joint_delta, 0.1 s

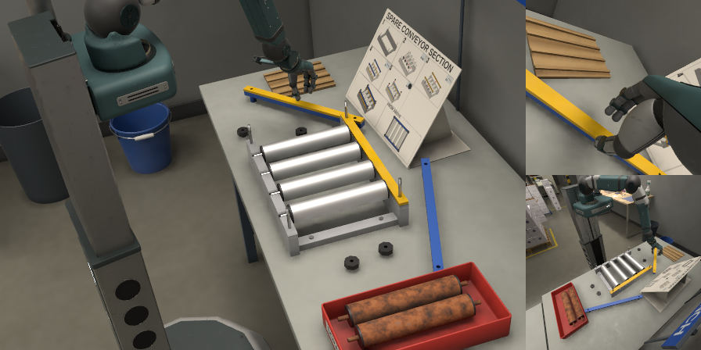R joints -25 83 78 -18 0, 602 266 90, -1 0 -100, 91 42 -1, 34, tips 15 22 124, 24 71 125, 7 71 125. Torso joints 936. Base. Camera -207 -1425 1220, 28 75 -60, 89 -44 -12

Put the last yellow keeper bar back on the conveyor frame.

R484528463504500501t500500500i500501500m500501500 B500500500
